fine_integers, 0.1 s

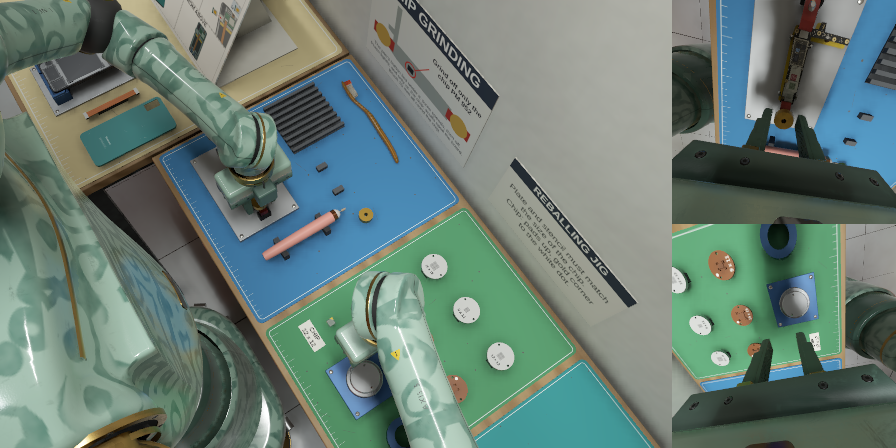R 349 -189 117, 1 0 -100, -100 0 -1, 34. L 332 120 49, 0 1 -100, 100 -1 0, 33. Base. Camera 189 -283 990, 23 29 -93, 84 -55 3
34850,-18938,11746,-22147,22224,-114,3419,33214,12005,4900,-22242,-22127,-66,3327,0,0,0

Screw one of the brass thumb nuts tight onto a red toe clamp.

34852,-18939,11742,-22146,22225,-114,3419,33160,11955,5013,-20846,-23439,-58,3327,1,-8,-1
